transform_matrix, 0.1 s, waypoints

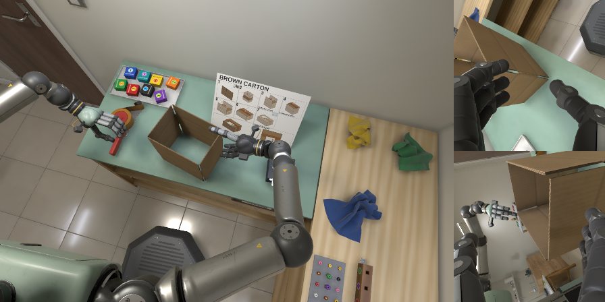R 590 -292 312, 14 93 -34, -14 -33 -93, 126, tips 0 -76 145, 23 74 147, 0 74 147, -23 74 147. L 547 120 285, -25 -72 -64, -35 69 -64, 50, tips 0 35 145, 23 -33 146, 0 -33 147, -23 -33 147. Base. Camera 225 -392 1224, 34 7 -94, 19 -98 0
right matrix: 0.980 -0.143 0.136 0.590 -0.177 -0.325 0.929 -0.292 -0.089 -0.935 -0.344 0.312; gripper: 0.126; thumb: 0.000 -0.076 0.145; index: 0.023 0.074 0.147; middle: 0.000 0.074 0.147; ring: -0.023 0.074 0.147
left matrix: -0.902 -0.353 -0.248 0.547 -0.070 0.687 -0.724 0.120 0.426 -0.636 -0.644 0.285; gripper: 0.050; thumb: 0.000 0.035 0.145; index: 0.023 -0.033 0.146; middle: 0.000 -0.033 0.147; ring: -0.023 -0.033 0.147
base: 0.000 0.000 0.000

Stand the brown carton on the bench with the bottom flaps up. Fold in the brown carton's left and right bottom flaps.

right matrix: 0.987 -0.088 0.135 0.589 -0.157 -0.337 0.928 -0.292 -0.036 -0.937 -0.347 0.312; thumb: 0.000 -0.075 0.145
left matrix: -0.948 0.131 -0.289 0.583 0.285 0.752 -0.594 0.028 0.140 -0.646 -0.751 0.286; gripper: 0.051
base: -0.001 0.000 0.000
